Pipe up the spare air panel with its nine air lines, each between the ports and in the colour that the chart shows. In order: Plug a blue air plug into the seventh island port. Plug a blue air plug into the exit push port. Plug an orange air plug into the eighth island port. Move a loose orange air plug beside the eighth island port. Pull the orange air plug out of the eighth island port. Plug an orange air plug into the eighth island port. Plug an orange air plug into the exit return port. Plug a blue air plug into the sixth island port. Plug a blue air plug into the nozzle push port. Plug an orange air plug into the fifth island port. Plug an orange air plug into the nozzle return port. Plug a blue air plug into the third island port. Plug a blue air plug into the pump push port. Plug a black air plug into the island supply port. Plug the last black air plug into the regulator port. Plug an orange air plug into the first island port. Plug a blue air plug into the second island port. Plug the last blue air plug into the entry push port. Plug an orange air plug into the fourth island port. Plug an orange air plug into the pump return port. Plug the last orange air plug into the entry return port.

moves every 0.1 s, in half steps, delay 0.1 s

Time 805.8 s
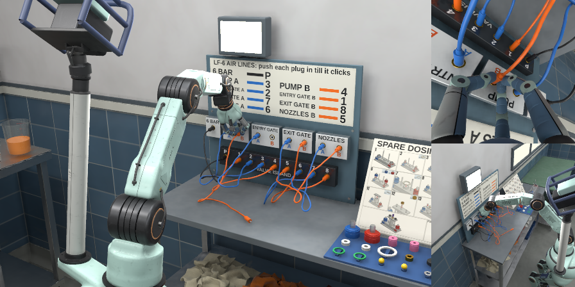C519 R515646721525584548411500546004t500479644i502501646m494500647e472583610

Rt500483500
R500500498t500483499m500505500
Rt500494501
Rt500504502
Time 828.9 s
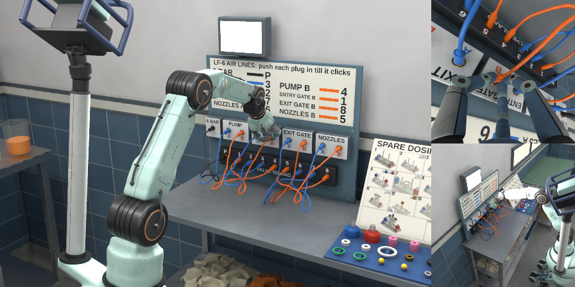C519 R542646704527578557410499543004t500479644i506502648m497500646e480577598

Rt500482499m497504500
Rt500482498
Rt500493500
Rt500503502m500501500
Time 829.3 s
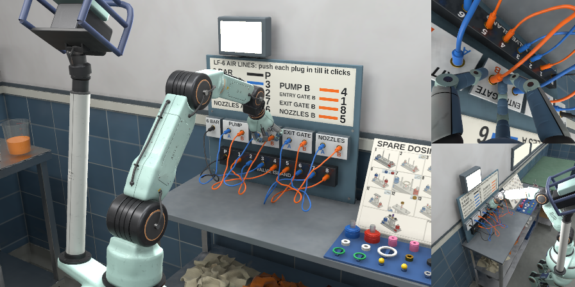C519 R542647703526578557410499543021t500460643i507504646m493504647e480577598

Rt500508503
hold
hold
Rt500501501
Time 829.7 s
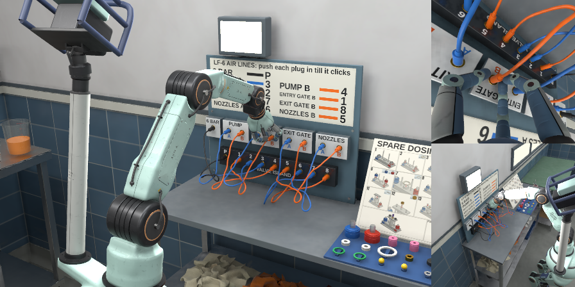C519 R542647703526578557410499543016t500468646i507504646m492504647e480577598

hold
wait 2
R497490490t500506500i512507500m489507500
R490476479t500497500i524514500m477514500
R480460458
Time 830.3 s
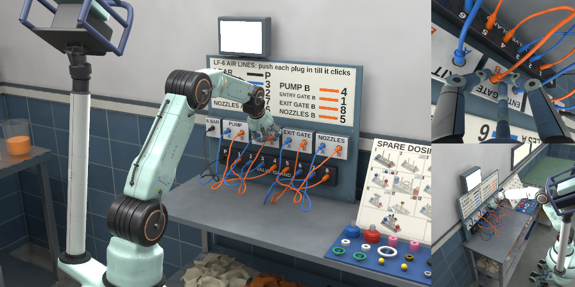C519 R541644701526578557410499543027t500470647i515509646m484509647e479575596

R468450441t500494500
R459440432498500500500
R453438430496500500500
R447436431492500503500
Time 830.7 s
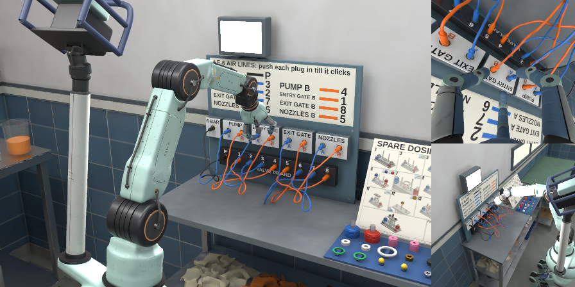C519 R533632687527578557410500543054t500465647i530517646m470517647e470565582

R443436433488500505500
R443446429488500505500
R440458424490500503500
R440468424492500503500
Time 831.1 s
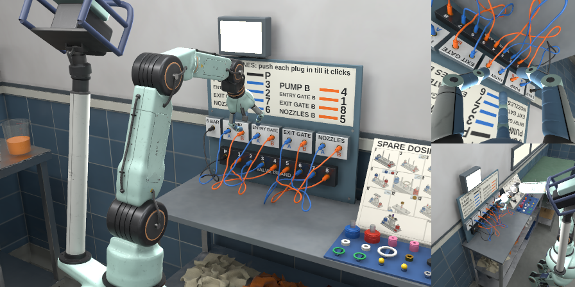C519 R520621672525582551410500543054t500465647i531518646m469518647e460558567

R444476427492500505500
R460486446
R476494466494500503500
R488498485
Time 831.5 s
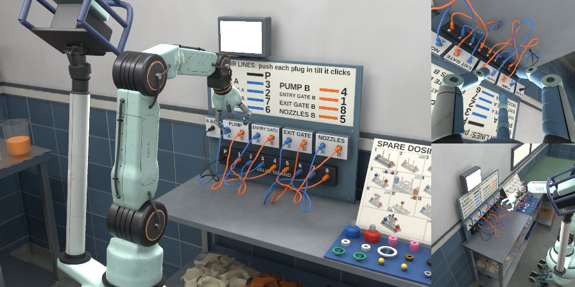C519 R511618660523584548410500543055t500465647i531518646m469518647e453556556

hold
hold
hold
hold
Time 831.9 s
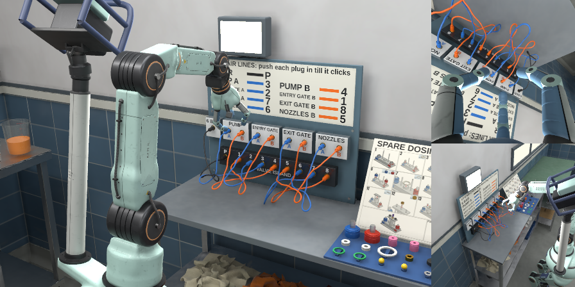C519 R510617659523585547410500543055t500465647i531518646m469518647e453556555

hold
hold
hold
hold
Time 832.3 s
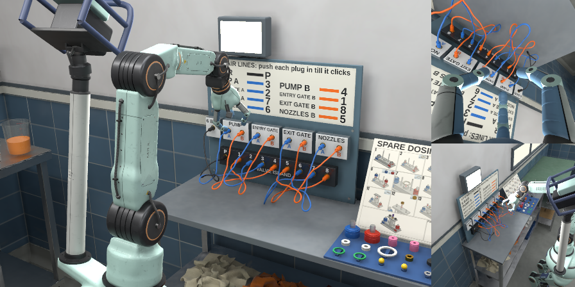C519 R510617659523585547410500543055t500465647i531518646m469518647e453556555

done
